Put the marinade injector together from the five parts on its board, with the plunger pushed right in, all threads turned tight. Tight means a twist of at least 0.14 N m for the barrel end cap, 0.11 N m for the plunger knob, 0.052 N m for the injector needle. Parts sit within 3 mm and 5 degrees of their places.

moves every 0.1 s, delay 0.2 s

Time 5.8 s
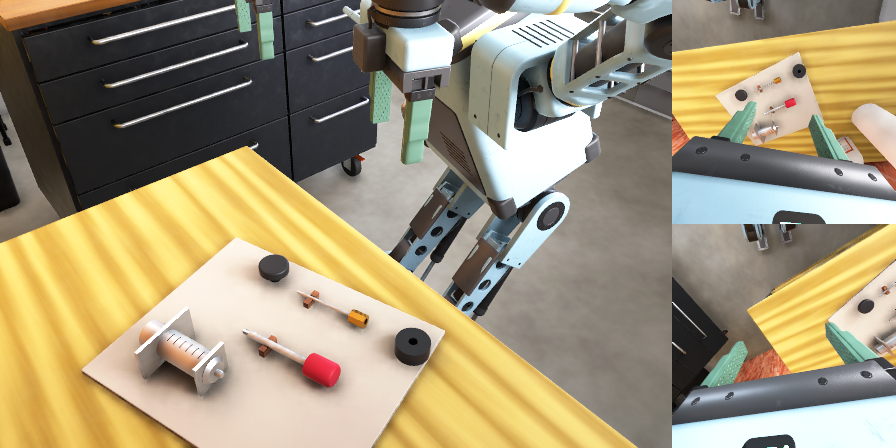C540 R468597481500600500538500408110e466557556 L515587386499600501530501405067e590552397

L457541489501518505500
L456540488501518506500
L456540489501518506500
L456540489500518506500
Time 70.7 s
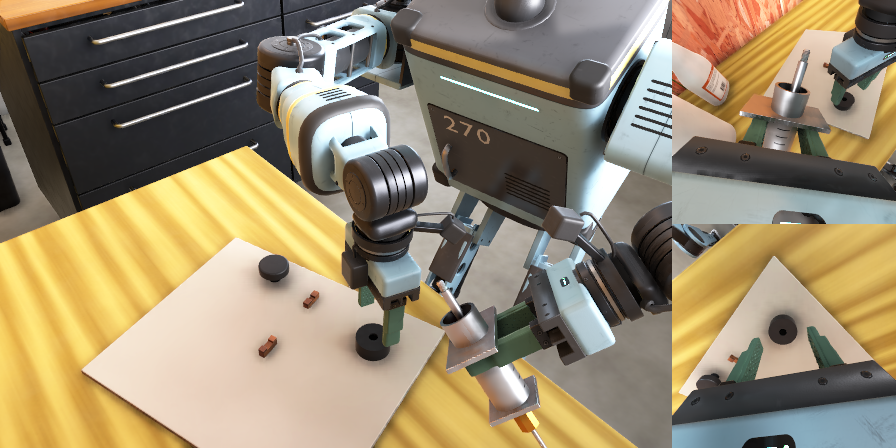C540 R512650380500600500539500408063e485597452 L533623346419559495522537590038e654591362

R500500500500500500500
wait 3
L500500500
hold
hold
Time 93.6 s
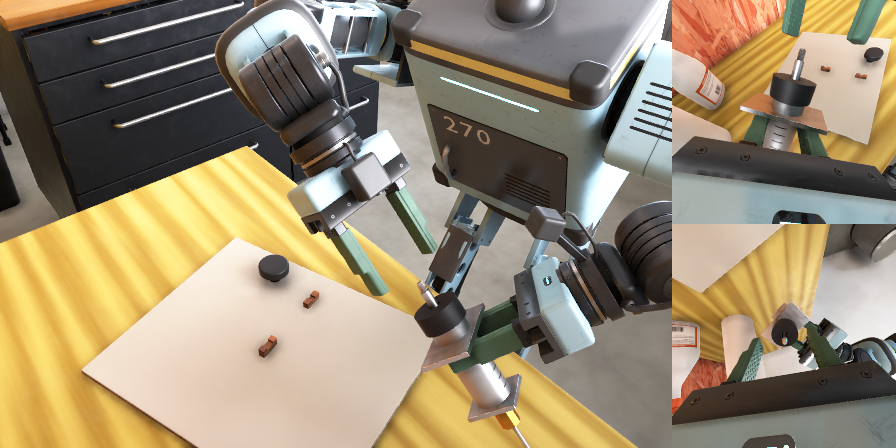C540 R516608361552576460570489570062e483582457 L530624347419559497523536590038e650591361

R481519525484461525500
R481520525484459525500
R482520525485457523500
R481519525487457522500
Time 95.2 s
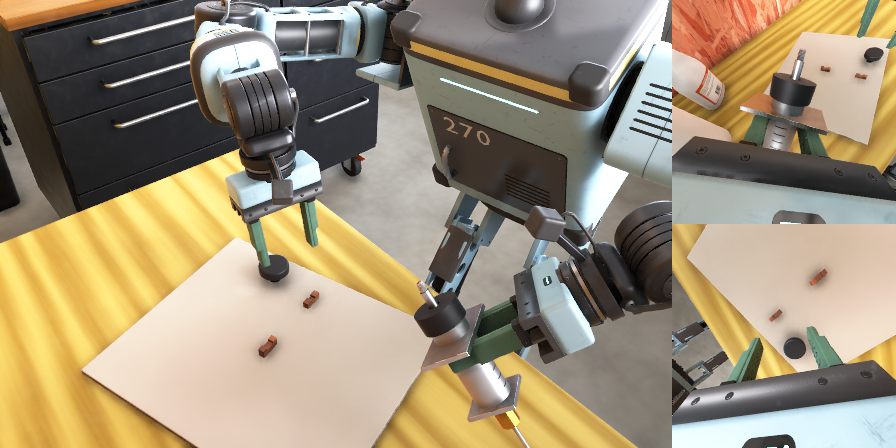C540 R482641405510599493417504444062e457594482 L530624347419559497523536590038e650591361

R488511516503467506500
R492508511502479504500
R496504506501488502500
R498501502
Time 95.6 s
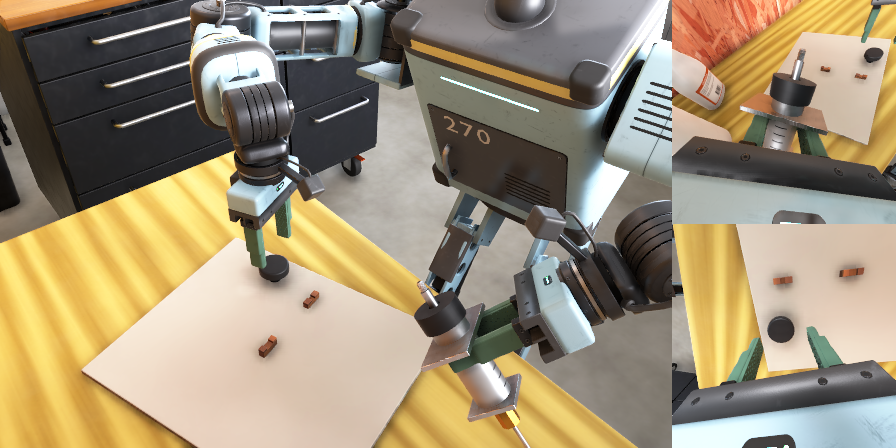C540 R476647413501600499460500408062e454596487 L530624347419559497523536590038e650591361

hold
hold
hold
R501502500
R501505500
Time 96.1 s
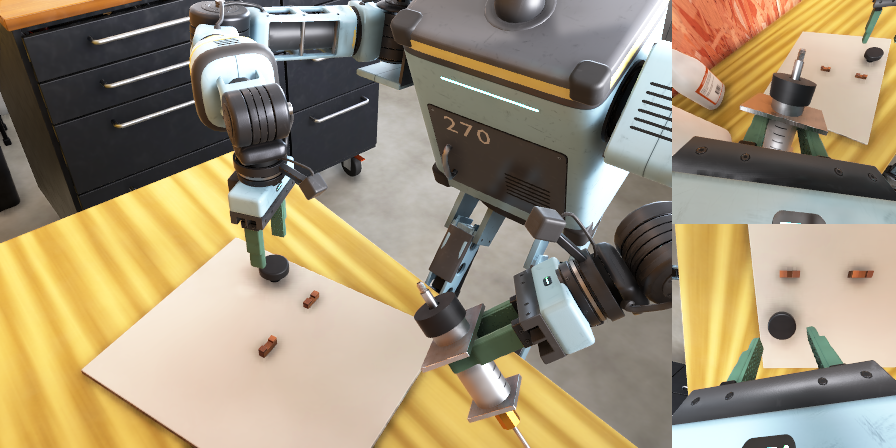C540 R475648414499600500467500406062e454596488 L530624347419559497523536590038e650591361

R501510501
R502515501
R502518501
R501518501
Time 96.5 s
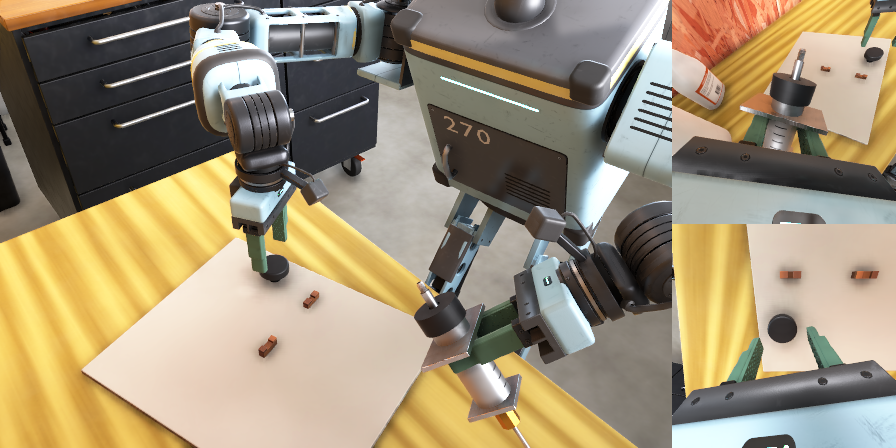C540 R476651414499600500467500406062e454597488 L530624347419559497523536590038e650591361

R500515501
R500512500
R500508500
R500505500
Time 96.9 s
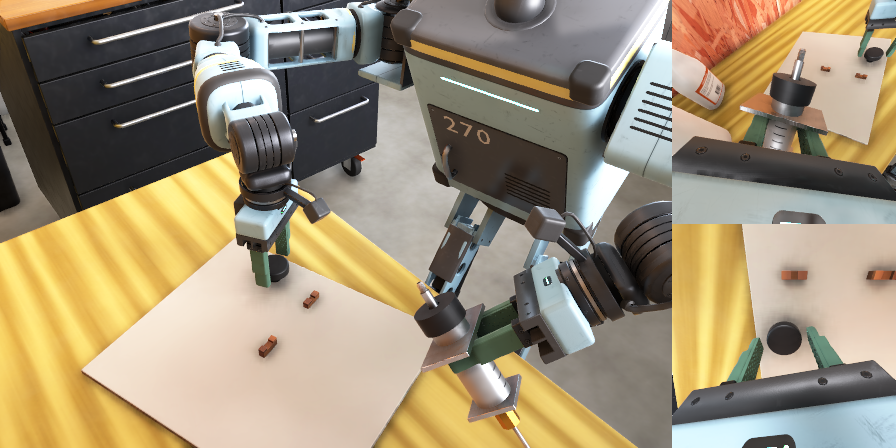C540 R476658414499600500467500406062e453601488 L530624347419559497523536590038e650591361

hold
hold
hold
R500500500500500500478
hold
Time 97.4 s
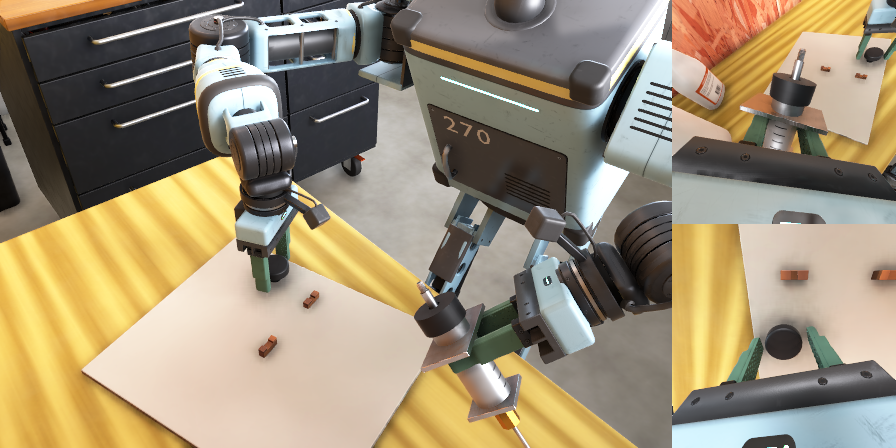C540 R476660414499600500467500406062e453602488 L530624347419559497523536590038e650591361

hold
hold
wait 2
R500498501
R500494501
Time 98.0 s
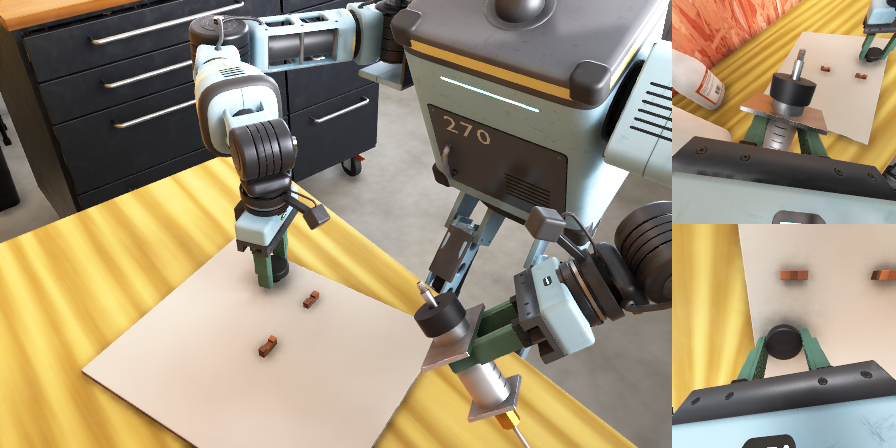C540 R476660414499600500467500406045e453602488 L530624347419559497523536590038e650591361

R502486498500498499500
R505478494499494498500
R510470487496487496500
R517464478493477494500
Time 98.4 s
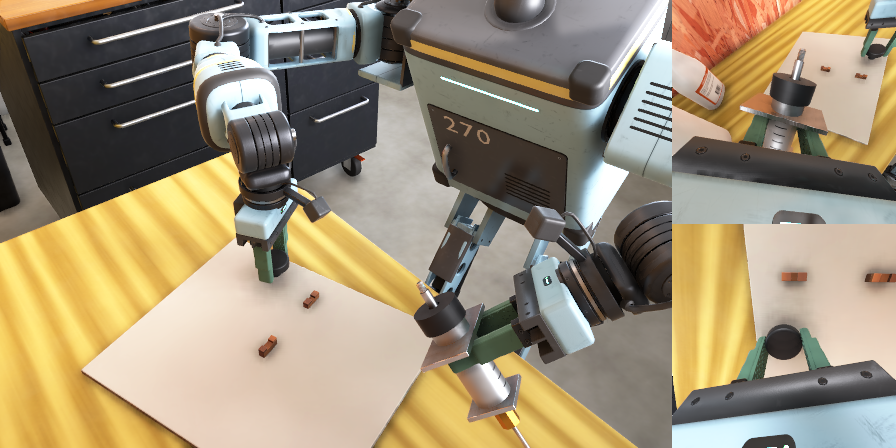C540 R477656414501600500469500405045e453601488 L530624347419559497523536590038e650591361

R523461469489469492500
R527460463486463492500
R529459460483460493500e515493476
R530458459480460494500e516494477
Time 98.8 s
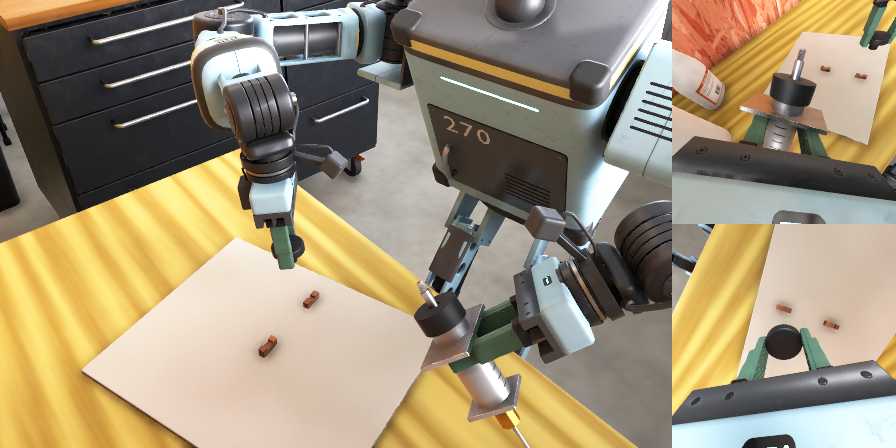C540 R485640402513599489506488401045e456598483 L530624347419559497523536590038e650591361

R530458459477460495500e518495475
R530459459475461497500
R530459459473463499500
R530459460472465501500
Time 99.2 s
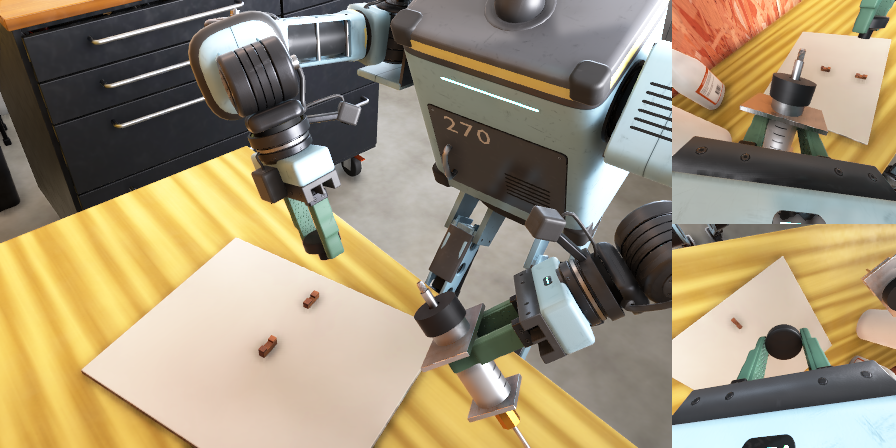C540 R498621384533591474558459430045e464595472 L530623347419559497523536590038e650591361

R528462462473469502500
R526470466475474502500
R522482473481481502500
R516494481488489501500
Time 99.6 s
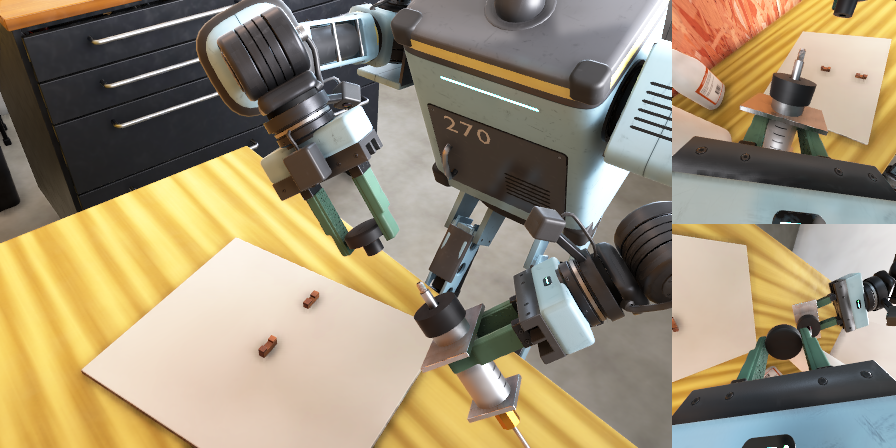C540 R510605367549578461581442487045e475593460 L530624347419559497523536590038e650591361

R511501488493495500500
R506504494
R503503498
hold
